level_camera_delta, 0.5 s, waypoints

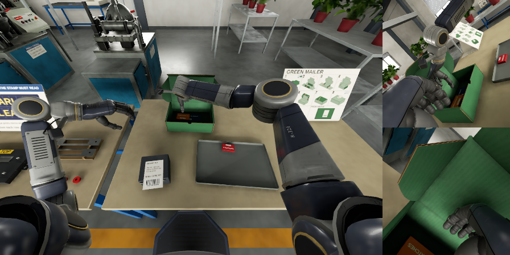R -46 473 560, 0 100 8, 1 -8 100, 63, tips 15 8 125, 21 86 125, 4 86 126, -12 87 122, -28 89 109. L -269 386 350, 37 91 21, -78 42 -45, 49, tips 15 -15 125, 21 -79 125, 4 -79 125, -13 -79 121, -27 -82 109. Base. Head 0 50. Camera 1377, 0 77 64, 100 0 0

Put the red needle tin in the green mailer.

R604507405491432492520t500490500i500510500m500510500r500510500l500507497 L501500500500500500499t500500500i500500500m500500500r500500500l500500500 B500500500
